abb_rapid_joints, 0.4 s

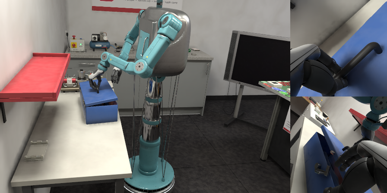R joints 9 55 -66 119 -6 -16 39, 268 -99 172, 22 30 -93, 54 76 37, 50, tips 15 14 124, 22 79 126, 4 79 125. L joints 32 10 -58 90 9 -82 54, 426 27 175, -17 1 -99, -98 5 17, 0, tips 15 -40 123, 21 -50 124, 5 -47 123. Torso joints 579. Base. Camera 650 1617 768, -31 -87 -37, -95 31 6
T_ROB_R: MoveAbsJ [8.7,54.7,-66.4,118.9,-6.1,-15.6,39.2], vmax, fine, tool0;
T_ROB_R: g_MoveTo 49.9;
T_ROB_R: Set_thumb [15.0,14.3,124.4];
T_ROB_R: Set_index [21.6,79.2,125.6];
T_ROB_R: Set_middle [3.9,79.3,125.1];
T_ROB_L: MoveAbsJ [31.5,10.4,-57.7,89.6,9.4,-81.6,54.1], vmax, fine, tool0;
T_ROB_L: g_MoveTo 0.0;
T_ROB_L: Set_thumb [15.4,-40.4,123.2];
T_ROB_L: Set_index [21.0,-50.0,124.4];
T_ROB_L: Set_middle [5.4,-46.5,122.8];
Set_torso [578.9];
Set_base [0.0,0.0,0.0];

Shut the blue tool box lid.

T_ROB_R: MoveAbsJ [8.8,54.7,-66.5,118.9,-6.1,-15.6,39.2], vmax, fine, tool0;
T_ROB_R: g_MoveTo 49.8;
T_ROB_R: Set_thumb [15.0,14.1,124.5];
T_ROB_R: Set_index [21.5,79.2,125.5];
T_ROB_R: Set_middle [4.0,79.0,125.0];
T_ROB_L: MoveAbsJ [31.1,10.7,-57.9,89.9,8.9,-81.1,54.3], vmax, fine, tool0;
T_ROB_L: Set_thumb [18.0,-67.0,110.4];
T_ROB_L: Set_index [19.5,-31.1,114.6];
T_ROB_L: Set_middle [5.2,-40.6,119.5];
Set_base [0.0,-0.1,0.0];
